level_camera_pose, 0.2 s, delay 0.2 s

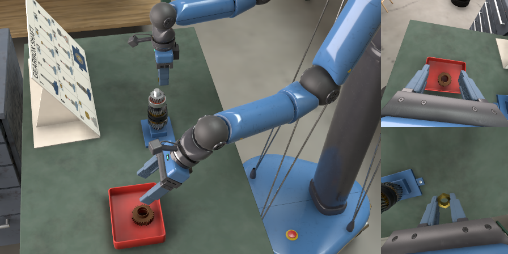R -55 1058 1220, -1 100 0, -13 0 99, 27. L -79 998 758, -66 74 -10, -15 0 99, 68. Base. Camera 1155, 2 72 69, 100 -3 0
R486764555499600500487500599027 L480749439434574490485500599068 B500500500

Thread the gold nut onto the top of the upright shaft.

R485747542500600500487500599017 L480750439
